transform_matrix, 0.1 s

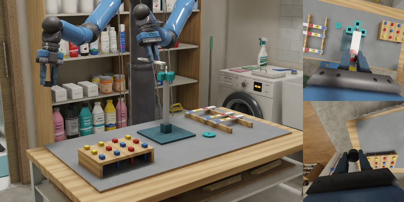R 632 -641 283, 21 -16 -97, -20 96 -20, 33. L 568 -174 335, 41 11 -90, 26 -97 0, 23. Base. Camera 2213 -791 612, -91 33 -26, 35 94 0
right matrix: -0.957 -0.202 0.208 0.632 -0.237 0.959 -0.156 -0.641 -0.168 -0.199 -0.966 0.283; gripper: 0.033
left matrix: 0.873 0.256 0.415 0.568 0.230 -0.967 0.114 -0.174 0.430 -0.004 -0.903 0.335; gripper: 0.023
base: 0.000 0.000 0.000

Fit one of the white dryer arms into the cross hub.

right matrix: -0.957 -0.202 0.208 0.632 -0.236 0.959 -0.156 -0.641 -0.168 -0.198 -0.966 0.283; gripper: 0.021
left matrix: 0.872 0.258 0.415 0.568 0.231 -0.966 0.115 -0.174 0.431 -0.005 -0.902 0.335; gripper: 0.013
